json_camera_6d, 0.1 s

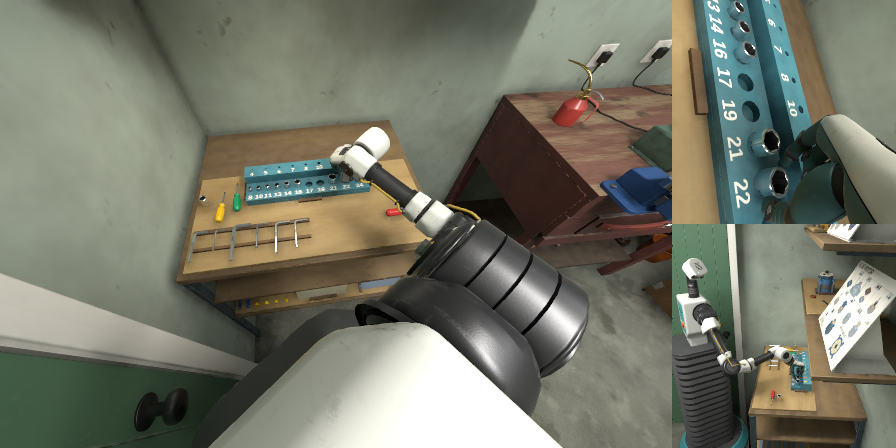R 29 -168 834, 15 36 92, -81 -49 33, 20, tips 16 22 124, 16 70 125, 7 45 62, -10 43 55, -22 42 51. Base. Head -43 55. Camera 658, 0 -57 -82
{"arm": {"position": [0.029, -0.168, 0.834], "rotation": [-0.571, 0.791, -0.218, -0.806, -0.491, 0.330], "gripper": 0.020, "thumb": [0.016, 0.022, 0.124], "index": [0.016, 0.070, 0.125], "middle": [0.007, 0.045, 0.062], "ring": [-0.010, 0.043, 0.055], "little": [-0.022, 0.042, 0.051]}, "base": [0.000, 0.000, 0.000], "head": [-0.745, 0.966]}

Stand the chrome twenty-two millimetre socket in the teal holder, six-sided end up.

{"arm": {"position": [0.029, -0.168, 0.834], "rotation": [-0.571, 0.791, -0.218, -0.806, -0.491, 0.330], "gripper": 0.022, "thumb": [0.016, 0.021, 0.124], "index": [0.015, 0.071, 0.125], "middle": [0.007, 0.045, 0.065], "ring": [-0.010, 0.042, 0.057], "little": [-0.021, 0.041, 0.052]}, "base": [0.000, 0.000, 0.000], "head": [-0.744, 0.964]}
